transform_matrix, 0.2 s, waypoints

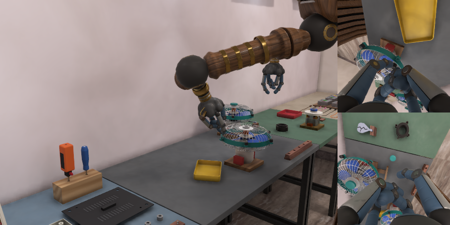R 580 -522 298, 1 0 -100, -84 54 -1, 0, tips 0 22 145, 25 0 179, 0 -24 105, -25 0 179. L 530 120 196, -24 -41 -88, 44 76 -47, 0, tips 0 -21 146, 16 0 179, 0 24 109, -15 1 179. Base. Camera -298 1415 653, 65 -72 -24, -74 -67 0
right matrix: -0.538 -0.843 0.007 0.580 -0.843 0.538 0.001 -0.522 -0.005 -0.006 -1.000 0.298; gripper: 0.000; thumb: 0.000 0.022 0.145; index: 0.025 0.000 0.179; middle: 0.000 -0.024 0.105; ring: -0.025 0.000 0.179
left matrix: -0.866 0.438 -0.241 0.530 0.500 0.763 -0.409 0.120 0.005 -0.475 -0.880 0.196; gripper: 0.000; thumb: 0.000 -0.021 0.146; index: 0.016 0.000 0.179; middle: 0.000 0.024 0.109; ring: -0.015 0.001 0.179
base: 0.000 0.000 0.000

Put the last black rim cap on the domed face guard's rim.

right thumb: 0.000 0.031 0.133; middle: 0.000 -0.025 0.111
left matrix: -0.866 0.438 -0.241 0.531 0.500 0.763 -0.409 0.120 0.005 -0.475 -0.880 0.188; thumb: 0.000 -0.030 0.132; index: 0.009 0.000 0.175; middle: 0.000 0.026 0.113; ring: -0.007 0.001 0.174
